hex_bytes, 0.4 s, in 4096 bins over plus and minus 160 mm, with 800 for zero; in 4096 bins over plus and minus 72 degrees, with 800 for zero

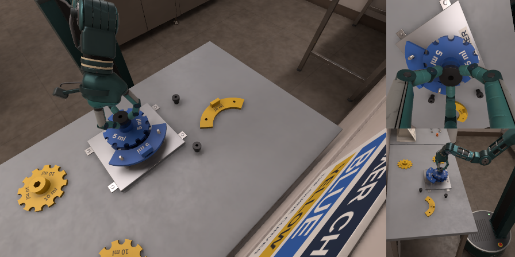R -209 450 318, 0 100 0, 31 0 95, 33, tips 0 -24 151, 22 12 151, -22 12 151. Base. Camera 575, -3 85 53, 100 3 0

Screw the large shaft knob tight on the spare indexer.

7F27FD7F67F7802D38E08800800800800800800800800800800800800
